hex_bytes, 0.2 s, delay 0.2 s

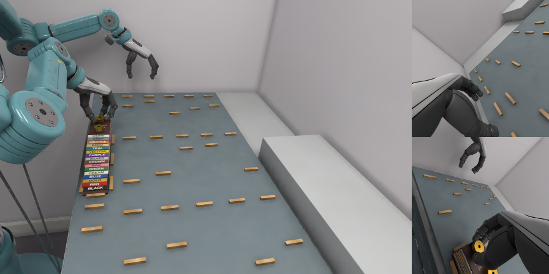R -274 429 757, 0 100 1, 77 0 64, 17, tips 6 30 123, 24 59 124, 4 66 126. L -206 409 1070, 0 100 0, -97 0 -24, 66, tips 15 -7 124, 21 -87 126, 4 -87 125. Base. Camera 512, 5 52 85, 99 -10 0

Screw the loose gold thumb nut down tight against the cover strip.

800800800800800800A2D83E7E981680186B81681D7FF7FC800800800800800800519800800800800800800800800800800800800
